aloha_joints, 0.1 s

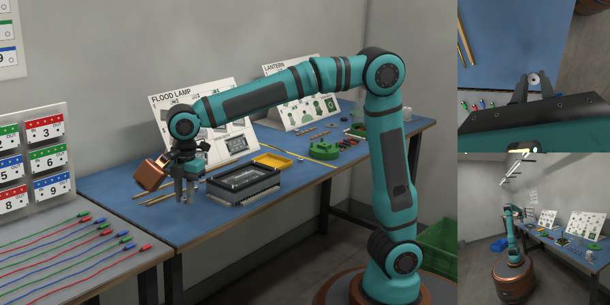R joints -53 8 99 0 73 -51, 464 528 81, 0 0 -100, -97 -24 0, 23. Base. Camera -512 1446 730, 62 -70 -36, -75 -66 1
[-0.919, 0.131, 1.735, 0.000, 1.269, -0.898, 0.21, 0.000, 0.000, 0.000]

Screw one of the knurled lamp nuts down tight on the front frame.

[-0.876, 0.053, 1.766, 0.001, 1.318, -1.421, 0.00, 0.000, 0.000, 0.000]
